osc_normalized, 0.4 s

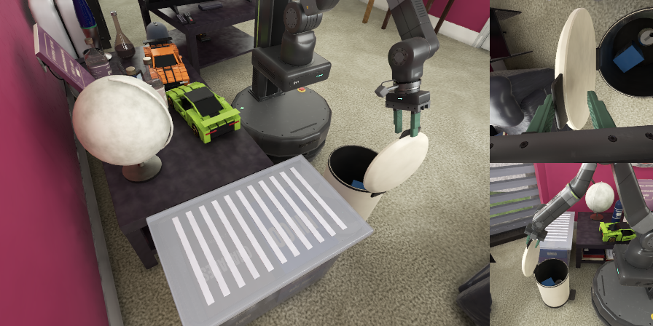R 675 -39 600, 45 2 -89, -89 9 -44, 44. Camera 998 -785 1137, -59 34 -73, 48 88 2

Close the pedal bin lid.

[-0.498, 0.050, -0.166, 0.017, -0.234, 0.025, 0.08]
